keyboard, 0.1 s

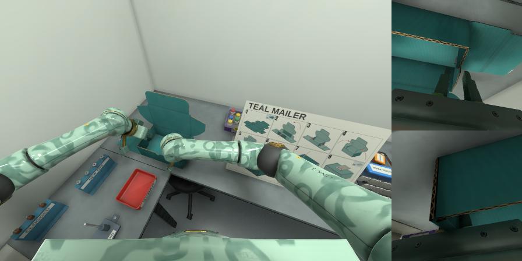R -32 541 331, 17 86 48, -94 0 35, 9. L -233 498 394, 16 88 45, -93 -1 36, 26. Base. Head 0 50. Camera 565, 0 76 64, 100 0 0

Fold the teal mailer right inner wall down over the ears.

R> d9 s6 x9 L> a14 w6 k1 j1 x15
